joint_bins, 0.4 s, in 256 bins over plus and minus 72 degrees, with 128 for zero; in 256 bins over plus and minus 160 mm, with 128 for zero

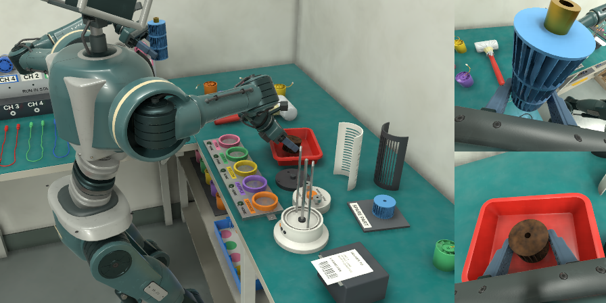R joints 86 -5 -127 63 -127 63 111, 622 -19 37, 67 -24 -70, -32 -95 2, 58. L joints 121 114 -103 121 -53 68 -46, 348 359 308, 50 -67 -54, -80 -60 0, 56. Torso joints 404. Base. Camera -340 -1098 871, 47 72 -52, 83 -56 -2

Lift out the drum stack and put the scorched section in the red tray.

128 128 128 128 128 128 128 162 128 128 128 128 128 128 128 119 128 128 128 128
